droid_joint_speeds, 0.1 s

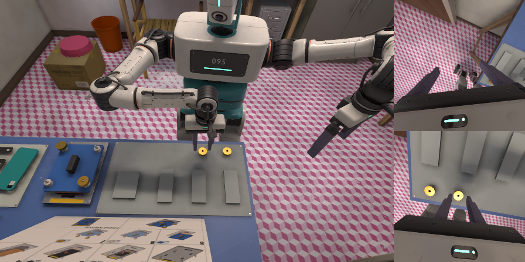R joints 91 19 -86 113 93 -94 85, 350 -27 49, 0 -1 -100, 15 -99 1, 44. L joints 146 62 -125 102 -63 101 -110, 399 354 216, 0 0 -100, 58 -82 0, 128. Torso joints 390. Base. Camera 797 -23 743, -60 -4 -80, -10 99 3

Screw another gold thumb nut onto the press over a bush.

[-0.06, -0.02, -0.08, 0.02, -0.12, 0.06, -0.01, 0.66, 0.00, 0.00, 0.00, 0.00, 0.00, 0.00, 0.00, 0.00, 0.000, 0.000, 0.000, 0.00]
